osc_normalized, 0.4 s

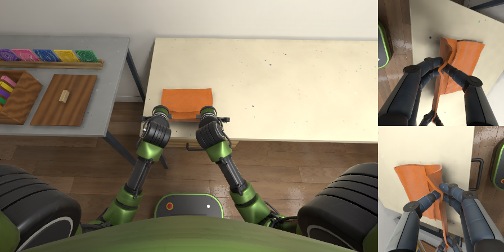R 483 -74 900, 40 -1 -91, -91 4 -40, 0, tips 0 -5 146, 12 5 147, -12 5 148. L 487 111 900, 41 1 -91, 91 3 41, 0, tips 0 10 145, 12 -5 147, -12 -5 147. Base. Head 0 63. Camera 95 0 1603, 45 0 -89, 0 -100 0

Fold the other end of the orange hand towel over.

[0.191, -0.008, 0.086, 0.010, 0.207, 0.002, 1.00, 0.000, 0.000, 0.000, 0.000, 0.000, 0.000, 0.000, 0.000, 0.000, 0.189, -0.009, 0.087, -0.014, 0.208, 0.026, 0.99, 0.000, 0.000, 0.000, 0.000, 0.000, 0.000, 0.000, 0.000, 0.000, 0.000, 0.000, 0.000, 0.000, 0.000]
